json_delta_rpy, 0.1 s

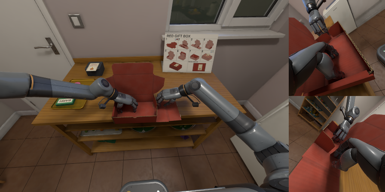R 525 -146 895, 14 24 -96, 12 96 25, 16, tips 17 30 124, 25 63 125, 6 63 125, -14 63 121. L 515 67 868, 0 -1 -100, -10 99 -1, 62, tips 17 -7 123, 27 -86 125, 6 -85 124, -16 -86 121. Base. Head -4 47. Camera 125 -7 1405, 68 -5 -73, -7 -100 0

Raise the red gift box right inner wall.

{"right": {"position": {"x": -0.1, "y": 19.4, "z": -1.2}, "rotation": {"roll": -1.9, "pitch": -2.1, "yaw": 0.4}}, "left": {"grip": 0.66, "middle": {"middle_x": 0.0, "middle_y": -0.3, "middle_z": 1.0}}}
